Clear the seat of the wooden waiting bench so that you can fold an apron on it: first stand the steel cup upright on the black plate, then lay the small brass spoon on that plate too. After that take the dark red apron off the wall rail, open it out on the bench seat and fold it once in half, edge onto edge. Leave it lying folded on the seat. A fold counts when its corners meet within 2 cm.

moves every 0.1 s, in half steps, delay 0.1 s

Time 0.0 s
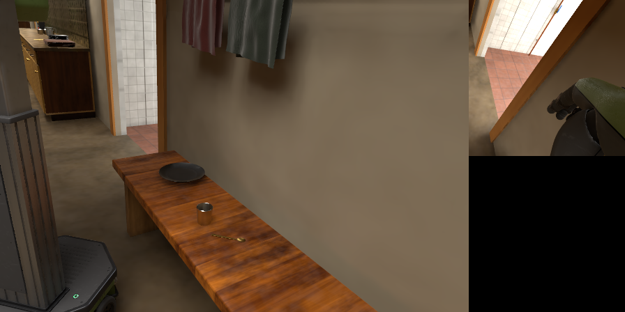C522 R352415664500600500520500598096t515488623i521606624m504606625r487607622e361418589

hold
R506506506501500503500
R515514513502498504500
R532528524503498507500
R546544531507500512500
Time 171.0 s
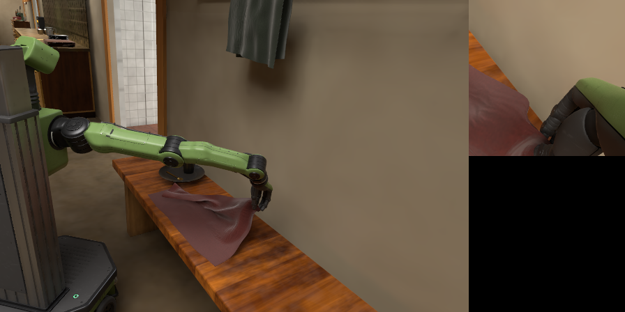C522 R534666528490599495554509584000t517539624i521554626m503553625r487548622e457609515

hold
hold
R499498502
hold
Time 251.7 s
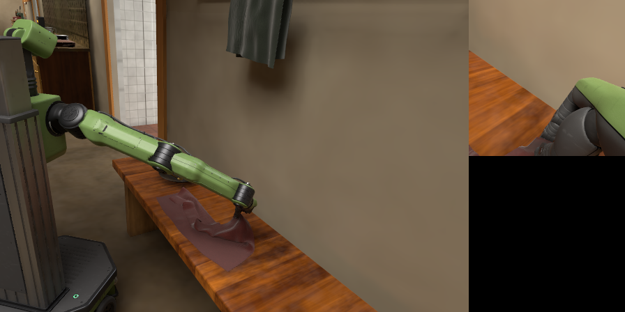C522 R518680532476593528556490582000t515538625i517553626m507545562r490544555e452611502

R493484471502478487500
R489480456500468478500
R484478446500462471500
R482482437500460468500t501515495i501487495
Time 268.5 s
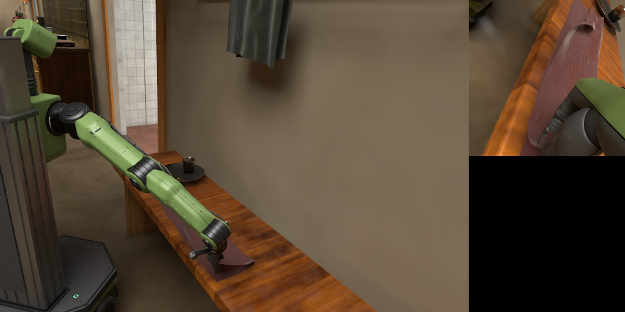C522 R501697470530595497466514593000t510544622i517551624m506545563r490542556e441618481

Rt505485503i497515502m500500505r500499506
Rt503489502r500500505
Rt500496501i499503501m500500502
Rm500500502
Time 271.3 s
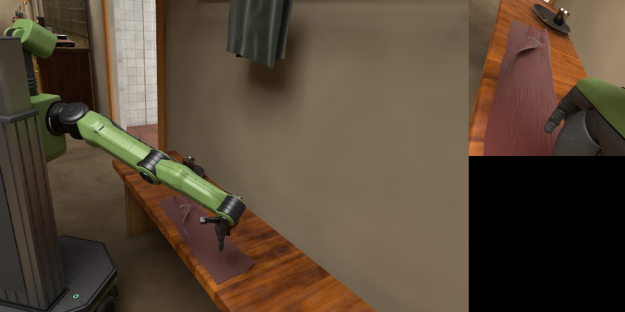C522 R501678486498600505488495599030t514516625i515578626m507544574r490540566e447615490

R489494627533492520500
R487498629534494518500
R486500631532494517500
R485502632530494516500
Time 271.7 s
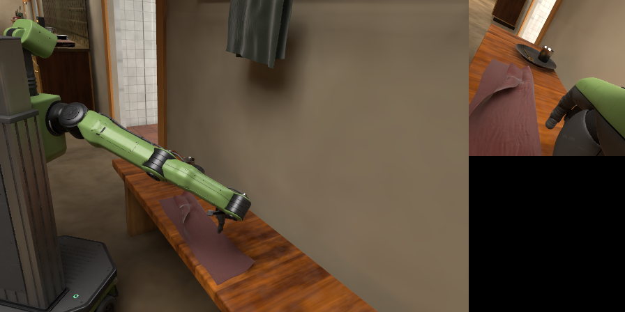C522 R498676514483595528485470594036t514512625i515582626m507544574r490540566e450615497

R483502631527496514500
R482502630524498511500
R482502630522498507500
R479502631518500505500
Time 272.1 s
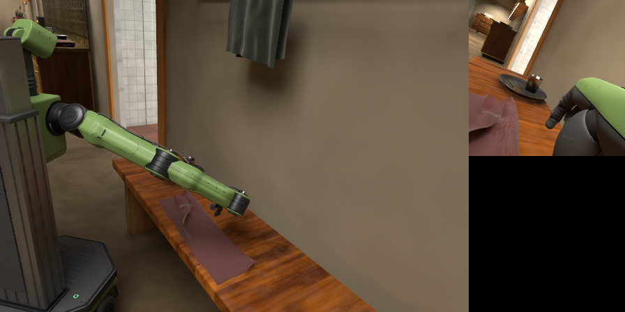C522 R494676543472585545486450585037t514511625i515582626m507544574r490540566e451617501

R476502631514504505500
R474502632509506501500
R470502630507510497500
R471502621503514495500
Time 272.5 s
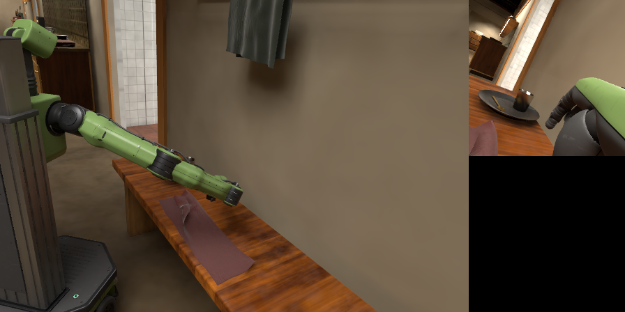C522 R488676573470579554489441580037t514511625i515582626m507544574r490540566e451618504

R472502609500516493500
R471502596498518492500
R473504583497518491500
R476504571493520488500
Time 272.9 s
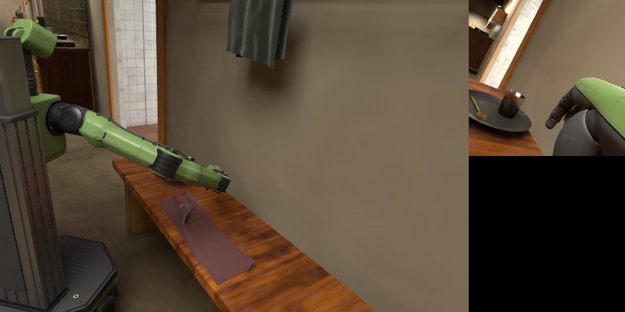C522 R481676597479579557495440580037t514511625i515582626m507544574r490540566e452618506

R477504562492522487500
R477502552492522487500
R479502541490522486500
R480502533489522488500
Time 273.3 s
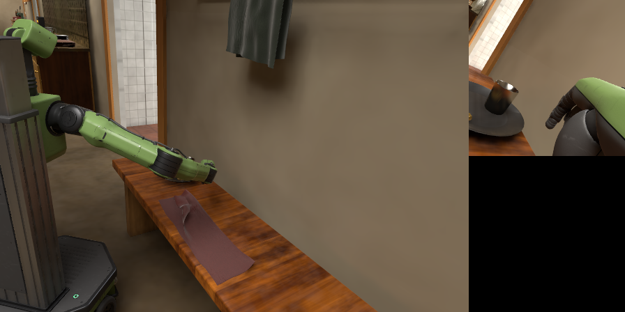C522 R476677611495583555503445583037t514511625i515582626m507544574r490540566e452618506

R482500524489524488500
R483498515488524485500
R484498506488526485500
R486498500487526487500
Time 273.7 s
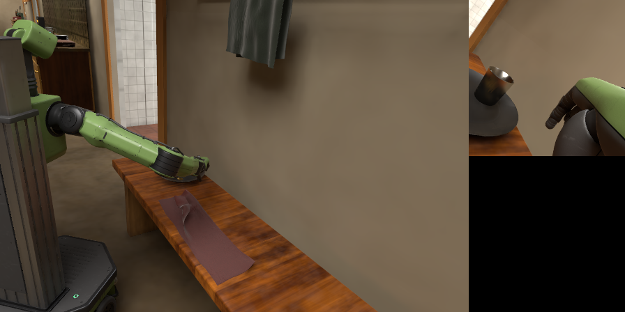C522 R473677616513587547512452587037t514511625i515582626m507544574r490540566e452617507

R486498493487526487500
R486496485487528487500
R487496477487528487500
R487496469486528488500
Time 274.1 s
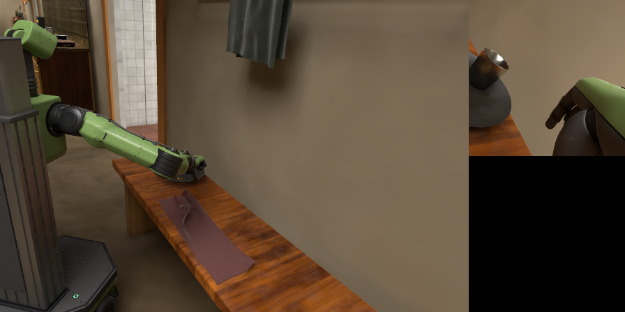C522 R470676613532589532527459587037t514511625i515582626m507544574r490540566e451619506

R488498465485530490500
R489502459484532492500
R488502453481532492500
R489504449478534493500
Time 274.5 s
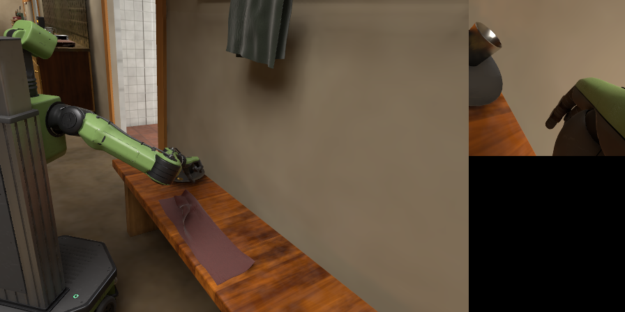C522 R468676606543589517542464584037t514511625i515582626m507544574r490540566e449625505

R488508443476534496500
R487512438473536501500
R489516434471538504500
R489524430468540508500
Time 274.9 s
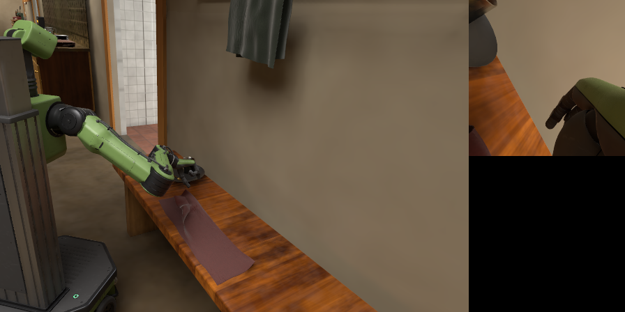C522 R465677593546588490561476575037t514511625i515582626m507544574r490540566e443636506

R491528431467540509500
R492522444472530510500
R494516462480520508500
R499508480489512505500
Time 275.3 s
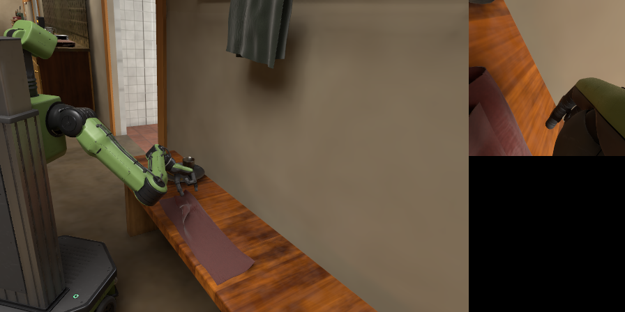C522 R463683578535585459580496559037t514511625i515582626m507544574r490540566e437647509

hold
R501498498500500500500
hold
Re499494497
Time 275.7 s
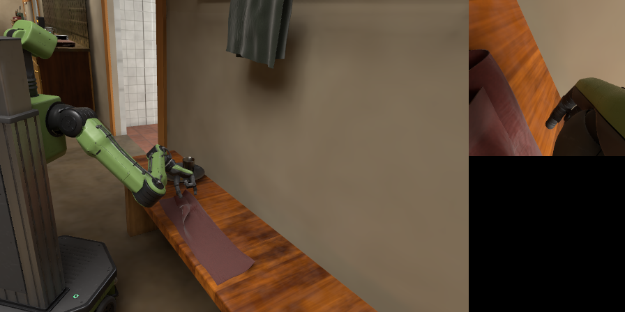C522 R462684575531583454583500555037t514511625i515582626m507544574r490540566e436648510

R500492500e498488499
R500480500e500478500
R500464500e500466500
R500452500e502456501
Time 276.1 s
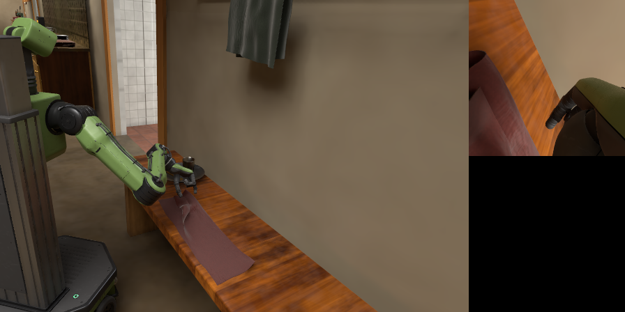C522 R462681575531583454583500555037t514511625i515582626m507544574r490540566e436646510

R501444498e503452502
R501446498e503454502
R501452498e502456501
R500454500e500456500
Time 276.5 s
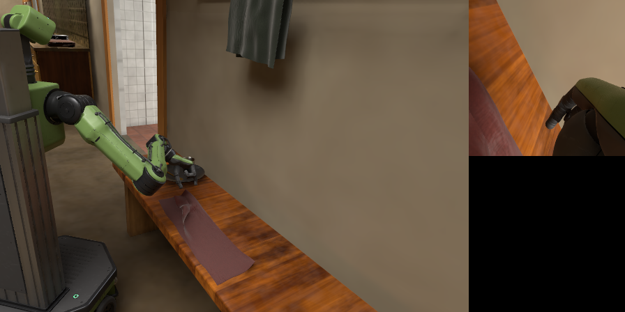C522 R462670575531583453583499555037t514511625i515582626m507544574r490540566e436635510

R500456500e500456500
R501456498e500456500
R501456498e500456500
R501458498e500456500
